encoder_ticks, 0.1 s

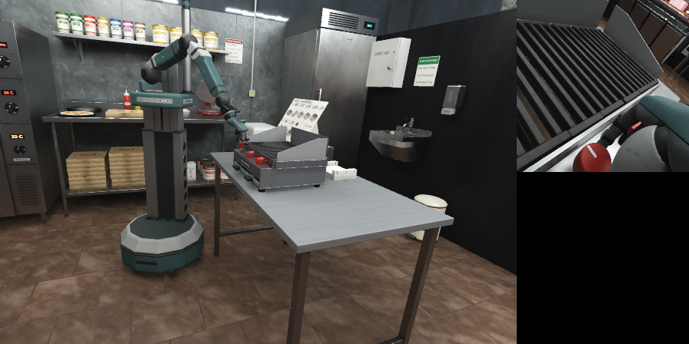R joints -62 57 88 0 19, 348 583 934, -18 8 -98, 69 72 -6, 18, tips 18 24 124, 18 68 125, 6 45 62. Torso joints 774. Base. Camera 1736 744 1205, -96 -5 -29, -7 100 6
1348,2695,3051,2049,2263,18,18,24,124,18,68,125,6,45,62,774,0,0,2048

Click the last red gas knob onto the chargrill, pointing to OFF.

1348,2708,3042,2050,2257,3,20,53,114,20,41,115,6,45,62,774,0,0,2048
